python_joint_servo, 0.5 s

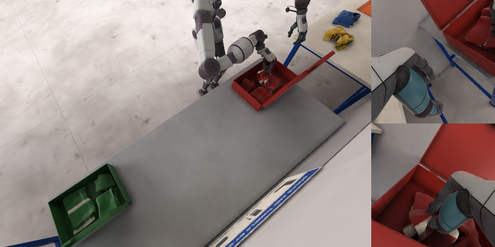R joints 80 34 -92 129 6 -96 93, 574 8 904, 27 -1 -96, 96 -3 27, 2, tips 14 40 154, 31 60 154, 5 65 156. L joints 81 79 -71 135 55 -66 49, 530 290 991, -10 4 -99, -97 22 10, 55, tips 21 -20 153, 30 -96 154, 6 -96 154. Torso joints 500. Base. Camera 995 -1007 1988, -38 21 -90, 61 79 -7
right.servo_j([1.396, 0.595, -1.605, 2.252, 0.103, -1.680, 1.620])
right.gripper.move(0.002)
right.move_thumb(0.014, 0.040, 0.154)
right.move_index(0.031, 0.060, 0.154)
right.move_middle(0.005, 0.065, 0.156)
left.servo_j([1.414, 1.371, -1.243, 2.363, 0.965, -1.148, 0.856])
left.gripper.move(0.055)
left.move_thumb(0.021, -0.020, 0.153)
left.move_index(0.030, -0.096, 0.154)
left.move_middle(0.006, -0.096, 0.154)
torso.move(0.500)
base.move(0.000, 0.000, 0.000)

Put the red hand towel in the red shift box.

right.servo_j([1.390, 0.595, -1.606, 2.249, 0.117, -1.673, 1.625])
right.gripper.move(0.000)
right.move_thumb(0.025, 0.078, 0.139)
right.move_index(0.029, 0.040, 0.144)
right.move_middle(0.007, 0.050, 0.148)
left.gripper.move(0.056)
left.move_thumb(0.021, -0.020, 0.154)
